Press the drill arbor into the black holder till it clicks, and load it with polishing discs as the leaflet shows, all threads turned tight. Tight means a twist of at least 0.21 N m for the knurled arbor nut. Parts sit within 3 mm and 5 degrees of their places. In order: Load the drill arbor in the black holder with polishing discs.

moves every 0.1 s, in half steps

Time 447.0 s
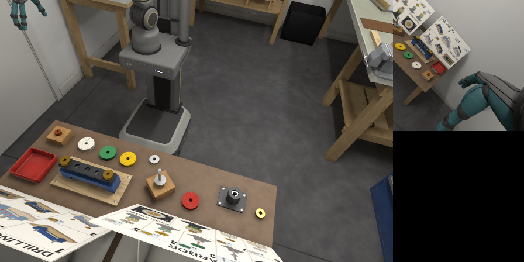C550 R377602443500600500472500404081t513490603i518589604m503590605e441567518

hold
B501502500
B505507500
R500500498 B510515500
B515524500
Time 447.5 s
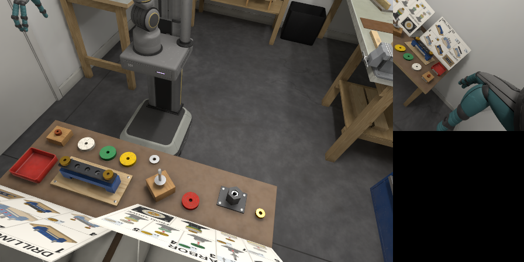C550 R380602439500600500472500404081t513490603i518589604m503590605e443567515

B520531500
B524538500
B528544501
B532550501
B535554500
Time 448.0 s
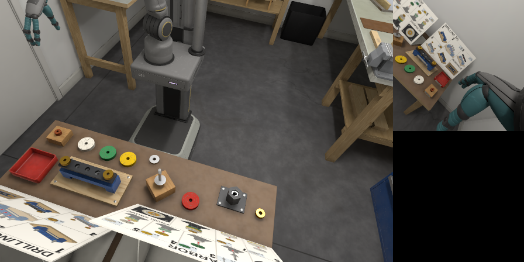C550 R397602420500600500473500404081t513490603i518589604m503590605e459567497

B538558500
B539561500
B540563501
B540563501
B540562500
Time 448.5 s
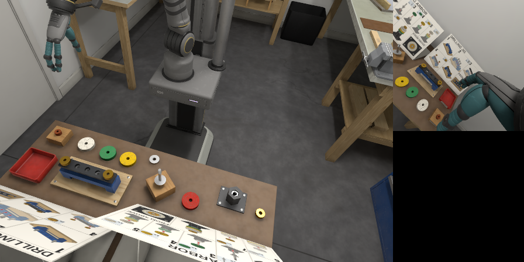C550 R422602392500600500473500404081t513490603i518589604m503590605e483567470

B539560500
B537558500
B535554501
B532550500
B528544500
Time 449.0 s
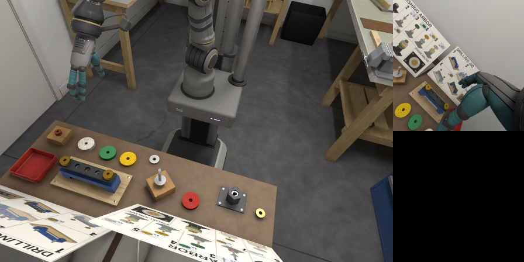C550 R444602367500600500473500404081t513490603i518589604m503590605e506567444

B524538500
B520531501
B515523500
B510515500
B505507500
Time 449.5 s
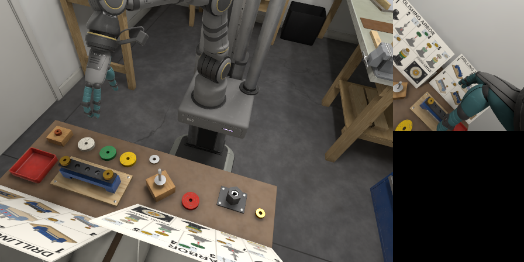C550 R454602355500600500473500404081t513490603i518589604m503590605e517567431

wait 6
Ri501500500
Ri502500500m501500500
Rm502500500
hold
hold
